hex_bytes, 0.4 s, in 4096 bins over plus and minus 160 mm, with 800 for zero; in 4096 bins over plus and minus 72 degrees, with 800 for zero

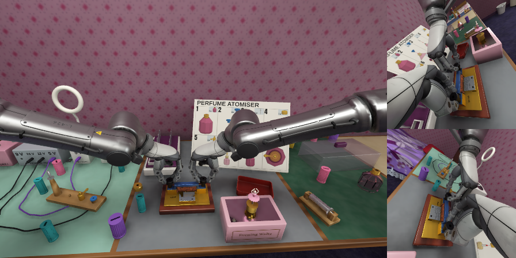R 34 410 454, 0 100 0, -94 0 34, 18, tips 16 33 134, 26 67 135, 7 67 135, -11 46 60. L -82 409 449, -1 100 0, -87 -1 -50, 17, tips 16 -33 134, 26 -67 135, 7 -66 135, -11 -47 60. Base. Camera 1300, 0 44 90, 100 0 0

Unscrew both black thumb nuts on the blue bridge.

8028087FC7FE7FE3D8F8C8008008008008008008008008008008008008047FA8038028093E1F8E800800800800800800800800800800800800800800800
